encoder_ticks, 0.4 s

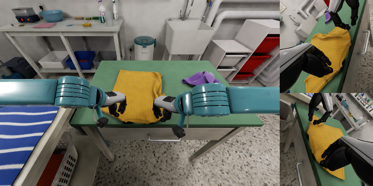R joints 91 45 -86 138 -129 74 -119, 415 -83 903, 0 0 -100, 82 58 0, 6, tips 15 36 124, 21 57 125, 4 57 125. L joints 97 45 -92 133 54 -68 60, 438 87 903, 0 0 -100, -82 57 0, 6, tips 15 -36 125, 21 -57 125, 4 -57 125. Torso joints 227. Base. Head 0 46. Camera 183 0 1282, 70 0 -72, 0 -100 0
3088,2562,1071,3617,583,2886,689,6,15,36,124,21,57,125,4,57,125,3156,2565,1006,3565,2659,1274,2728,6,15,-36,125,21,-57,125,4,-57,125,227,0,0,2048,2048,2568

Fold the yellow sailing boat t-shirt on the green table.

3086,2567,1071,3612,585,2878,683,6,15,36,125,21,58,125,4,57,125,3156,2558,1006,3557,2662,1274,2726,6,15,-36,125,21,-58,126,4,-57,126,227,9,-6,2042,2048,2568
